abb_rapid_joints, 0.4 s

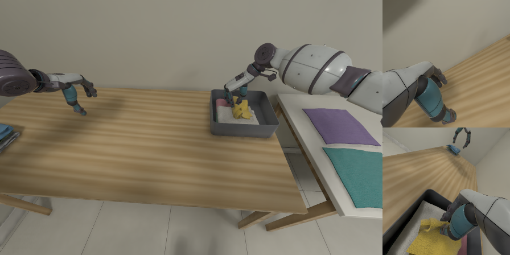R joints 107 45 -86 77 111 -68 -61, 806 -220 911, 0 -9 -100, 5 99 -9, 5, tips 22 37 154, 32 61 155, 7 63 156. L joints 138 83 -116 120 56 -51 51, 685 430 1015, 14 0 -99, -99 -2 -14, 80, tips 21 -8 153, 30 -108 154, 6 -108 154. Torso joints 442. Base. Head 0 49. Camera 212 0 1394, 66 0 -75, 0 -100 0
T_ROB_R: MoveAbsJ [106.8,44.7,-86.1,77.3,111.1,-67.9,-61.0], vmax, fine, tool0;
T_ROB_R: g_MoveTo 4.8;
T_ROB_R: Set_thumb [22.0,36.9,154.4];
T_ROB_R: Set_index [32.1,61.4,154.6];
T_ROB_R: Set_middle [6.7,62.9,155.7];
T_ROB_L: MoveAbsJ [138.5,82.5,-116.4,119.7,56.5,-51.0,51.3], vmax, fine, tool0;
T_ROB_L: g_MoveTo 79.6;
T_ROB_L: Set_thumb [21.3,-7.9,153.0];
T_ROB_L: Set_index [29.6,-108.0,154.3];
T_ROB_L: Set_middle [5.7,-107.9,153.9];
Set_torso [442.0];
Set_base [0.0,0.0,0.0];
Set_head [-0.1,48.7];

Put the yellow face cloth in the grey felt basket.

T_ROB_R: MoveAbsJ [106.4,43.1,-86.9,77.4,108.8,-67.0,-59.2], vmax, fine, tool0;
T_ROB_R: g_MoveTo 0.3;
T_ROB_R: Set_thumb [24.8,71.9,142.0];
T_ROB_R: Set_index [28.9,43.0,146.0];
T_ROB_R: Set_middle [7.0,50.6,148.9];
T_ROB_L: g_MoveTo 79.5;
T_ROB_L: Set_thumb [21.4,-8.6,153.0];
Set_base [0.1,0.0,0.0];
